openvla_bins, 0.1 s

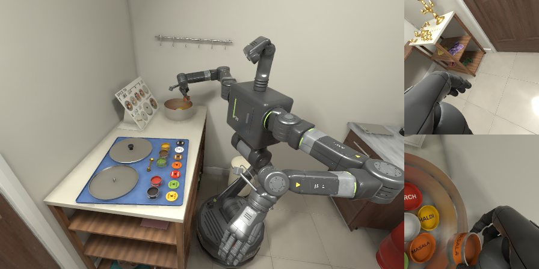R -130 -303 1552, 34 68 65, -40 -52 75, 31, tips 15 15 124, 15 77 125, 6 45 63, -10 43 56, -22 42 51. L 100 319 579, -5 83 55, 72 -35 60, 96, tips 15 12 123, 21 -106 124, 4 -106 125, -13 -107 122, -28 -104 102. Base. Camera 747, 5 -84 -55

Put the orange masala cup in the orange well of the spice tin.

128 132 131 128 128 128 43 128 128 128 128 128 128 128 128 128 128 128 128 128 128 128 128 128 128 128 128 128 255 128 128 128 128 128 128 128 128 128 128 128 128 128 128 128 128 128 128
